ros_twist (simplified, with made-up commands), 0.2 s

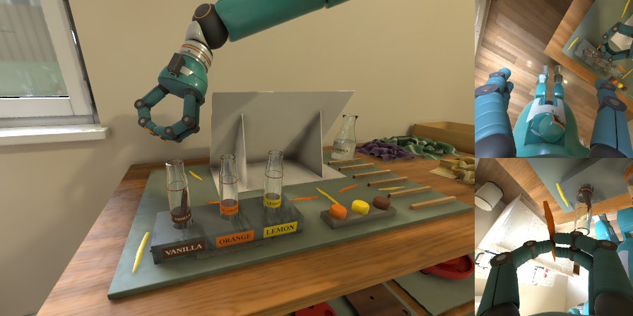R 494 -197 210, -7 61 -79, -87 -42 -25, 0, tips 0 -10 129, 12 8 130, -12 7 130. L 439 -22 429, 1 0 -100, 0 -100 0, 126, tips 0 75 145, 12 -74 147, -12 -74 147. Base. Head -46 21. Camera 173 -67 293, 65 -67 -36, -72 -70 0

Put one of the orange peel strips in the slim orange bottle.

right_twist: {linear: {x: -0.100, y: -0.039, z: 0.087}, angular: {x: 0.52, y: 0.24, z: -0.33}}
right_gripper: {position: 0.000}
right_thumb: {thumb_x: 0.000, thumb_y: 0.000, thumb_z: 0.000}
right_index: {index_x: 0.000, index_y: 0.000, index_z: 0.000}
right_middle: {middle_x: 0.000, middle_y: 0.000, middle_z: 0.000}
left_twist: {linear: {x: 0.000, y: 0.000, z: 0.000}, angular: {x: 0.00, y: 0.00, z: 0.00}}
left_gripper: {position: 0.126}
left_thumb: {thumb_x: 0.000, thumb_y: 0.000, thumb_z: 0.000}
left_index: {index_x: 0.000, index_y: 0.000, index_z: 0.000}
left_middle: {middle_x: 0.000, middle_y: 0.000, middle_z: 0.000}
cmd_vel: {linear: {x: 0.000, y: 0.000}, angular: {z: 0.00}}
head: {pan: 0.00, tilt: 0.00}
